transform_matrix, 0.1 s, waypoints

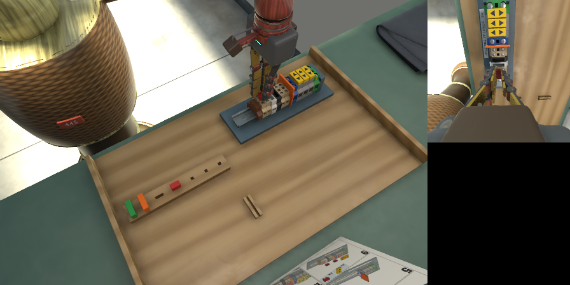R 349 460 106, 0 0 -100, 98 19 0, 11. Camera 738 235 644, -48 12 -87, 33 94 -5
matrix: -0.194 0.981 0.001 0.349 0.981 0.194 0.004 0.460 0.004 0.002 -1.000 0.106; gripper: 0.011

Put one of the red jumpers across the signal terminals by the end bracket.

matrix: -0.194 0.981 0.004 0.349 0.981 0.194 0.007 0.460 0.006 0.005 -1.000 0.099; gripper: 0.000
